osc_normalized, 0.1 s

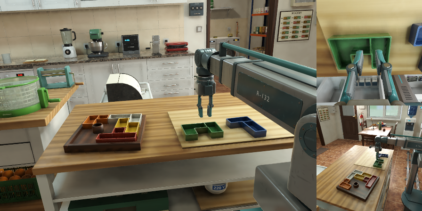R 120 -592 90, 0 0 -100, -100 1 0, 24. Base. Camera 403 307 453, -9 -94 -33, -99 12 -5

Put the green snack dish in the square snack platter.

[0.000, 0.000, 0.000, 0.000, 0.000, 0.000, 0.50, 0.000, 0.000, 0.000]
